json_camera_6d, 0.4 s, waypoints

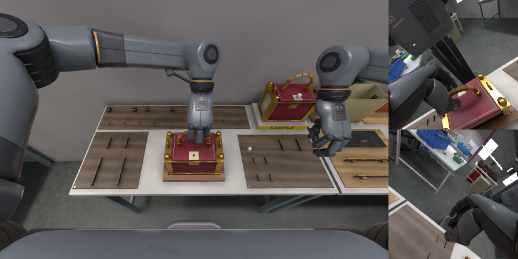R 364 38 473, 0 57 82, 7 82 -57, 36, tips 16 21 124, 26 73 124, 6 73 125, -13 40 66. L -1 12 496, -5 57 82, -4 -82 57, 25, tips 17 -26 123, 25 -68 125, 6 -68 125, -13 -41 66. Base. Head 0 55. Camera 1406, 0 -57 -82
{"right": {"position": [0.364, 0.038, 0.473], "rotation": [0.998, -0.052, 0.040, 0.065, 0.817, -0.572], "gripper": 0.036, "thumb": [0.016, 0.021, 0.124], "index": [0.026, 0.073, 0.124], "middle": [0.006, 0.073, 0.125], "ring": [-0.013, 0.040, 0.066]}, "left": {"position": [-0.001, 0.012, 0.496], "rotation": [-0.998, 0.003, -0.067, -0.041, -0.822, 0.568], "gripper": 0.025, "thumb": [0.017, -0.026, 0.123], "index": [0.025, -0.068, 0.125], "middle": [0.006, -0.068, 0.125], "ring": [-0.013, -0.041, 0.066]}, "base": [0.000, 0.000, 0.000], "head": [-0.001, 0.960]}

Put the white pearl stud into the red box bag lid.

{"right": {"position": [0.314, 0.040, 0.545], "rotation": [0.878, -0.389, 0.279, 0.479, 0.716, -0.508], "gripper": 0.036, "thumb": [0.016, 0.021, 0.124], "index": [0.026, 0.073, 0.124], "middle": [0.006, 0.073, 0.125], "ring": [-0.013, 0.041, 0.066]}, "left": {"position": [-0.002, 0.011, 0.497], "rotation": [-0.998, -0.003, -0.062, -0.033, -0.822, 0.569], "gripper": 0.031, "thumb": [0.017, -0.023, 0.123], "index": [0.026, -0.071, 0.125], "middle": [0.006, -0.071, 0.125], "ring": [-0.013, -0.041, 0.066]}, "base": [0.000, 0.000, 0.000], "head": [0.001, 0.960]}
